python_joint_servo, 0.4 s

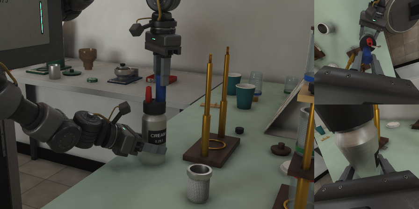R joints 74 23 -124 98 24 -24 -103, 582 24 46, 56 75 -34, 80 -60 0, 65. L joints 121 -6 -130 73 -56 41 -133, 589 33 227, 0 0 -100, -83 56 0, 25. Torso joints 710. Camera 1044 -827 454, -46 84 -29, 88 48 2
right.servo_j([1.295, 0.404, -2.161, 1.704, 0.424, -0.412, -1.799])
right.gripper.move(0.065)
left.servo_j([2.109, -0.098, -2.261, 1.282, -0.984, 0.718, -2.325])
left.gripper.move(0.025)
torso.move(0.710)

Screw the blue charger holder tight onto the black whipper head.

right.gripper.move(0.097)
left.servo_j([2.110, -0.098, -2.258, 1.289, -0.986, 0.708, -2.314])
left.gripper.move(0.039)
